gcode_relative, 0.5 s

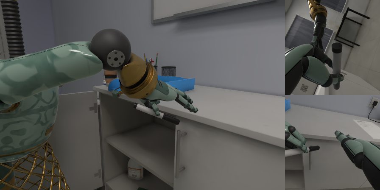R 476 -229 377, -8 54 -84, 98 20 3, 24, tips 47 87 63, 23 120 81, 4 127 88. L 487 -132 351, 44 -41 -80, -12 86 -50, 6, tips 13 -25 104, 13 -49 105, 6 -38 54. Camera 431 -611 508, 4 98 -22, 100 -4 -1

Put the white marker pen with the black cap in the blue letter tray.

T1 G91 G1 X-0.2 Y0.2 Z0.2 A0.0 B0.0 C0.0 S24.4
T2 G91 G1 X37.9 Y97.8 Z50.9 A8.8 B-5.6 C10.5 S0.0
T2 M100 (thumb) 0.4 -4.2 -1.8
T2 M100 (index) 0.7 4.2 -2.0
T2 M100 (middle) 0.0 0.0 -1.1
